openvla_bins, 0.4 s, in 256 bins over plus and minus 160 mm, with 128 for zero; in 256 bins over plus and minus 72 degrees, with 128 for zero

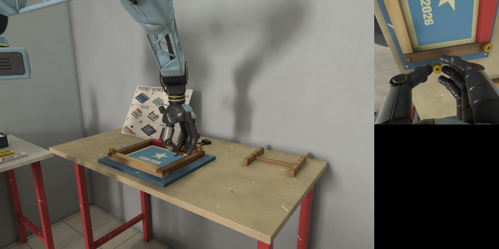R -25 90 997, 6 95 31, 76 -24 60, 21, tips 0 -21 175, 30 15 176, 0 23 179, -30 15 176. Camera 433, -2 -97 -25

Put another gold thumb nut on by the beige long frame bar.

87 137 101 127 90 115 10 128 128 128 128 128 128 128 128 128 128 128 128
